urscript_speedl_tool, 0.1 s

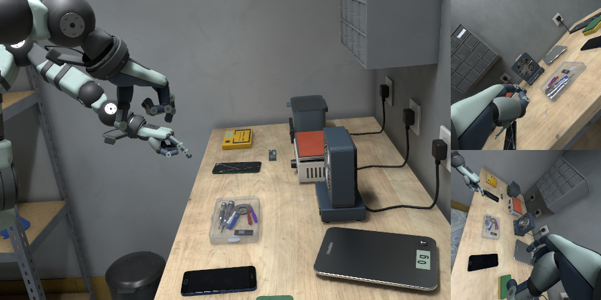R -143 209 679, 0 100 0, 77 0 64, 40, tips 13 3 98, 13 75 98, 5 37 62, -8 34 55. L -190 439 1101, 31 94 -12, -94 32 11, 0, tips 27 -65 79, 24 -92 102, 4 -33 54, -8 -32 50. Camera 565, -4 36 93, 99 11 0

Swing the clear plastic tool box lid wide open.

speedl(in_tool([0.000, 0.000, 0.000, 0.00, 0.00, 0.00]), a=5) # right
rq_move(127) # right
set_thumb([0.000, 0.000, 0.000]) # right
set_index([0.000, 0.000, 0.000]) # right
set_middle([0.000, 0.000, 0.000]) # right
set_ring([0.000, 0.000, 0.000]) # right
speedl(in_tool([0.057, 0.023, 0.149, 0.20, 0.18, 0.68]), a=5) # left
rq_move(255) # left
set_thumb([0.000, 0.000, 0.000]) # left
set_index([0.000, 0.000, 0.000]) # left
set_middle([0.000, 0.000, 0.000]) # left
set_ring([0.000, 0.000, 0.000]) # left
